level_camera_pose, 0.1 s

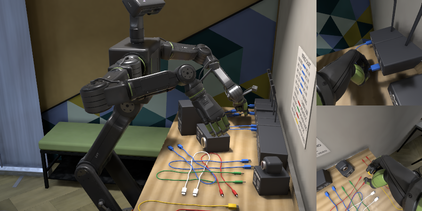R 215 503 1150, 38 84 39, 42 21 -88, 19, tips 15 30 125, 21 64 125, 4 64 125, -12 65 122, -27 67 109. L 500 766 1902, 42 91 -2, -10 2 -99, 0, tips 11 -48 101, 20 -47 104, 7 -45 63, -10 -43 56, -22 -42 51. Base. Camera 794, 0 35 94, 100 0 0
R554626537538584539542521412019t500500500i500500500m500500500r500500500l500500500 L625692726542591498490502401000t500500500i500500500m500500500r500500500l500500500 B500500500

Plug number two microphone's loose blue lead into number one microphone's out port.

R554626537538584539542522412020r500501500 L630690725543590497489502401000t512478482i506524478l501501501
